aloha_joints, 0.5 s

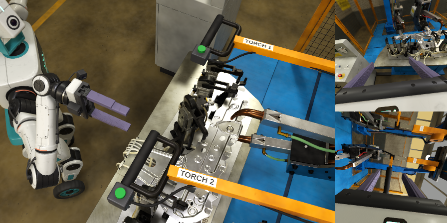R joints 134 79 -69 119 -140 104 -47, 383 -546 1481, 73 -69 -3, 3 -2 100, 80. L joints 115 67 -43 108 -70 99 18, 387 254 1378, 66 -46 -60, -60 -80 -5, 128. Torso joints 382. Camera 325 -969 2230, 21 47 -86, 94 -33 5
[2.000, 1.161, -0.751, 1.890, -1.215, 1.727, 0.323, 1.00, 2.332, 1.381, -1.202, 2.079, -2.447, 1.818, -0.824, 0.63, 0.382]

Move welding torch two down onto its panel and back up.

[2.000, 1.160, -0.752, 1.891, -1.216, 1.727, 0.324, 1.00, 2.325, 1.520, -1.168, 2.065, -2.496, 1.742, -0.934, 0.63, 0.382]
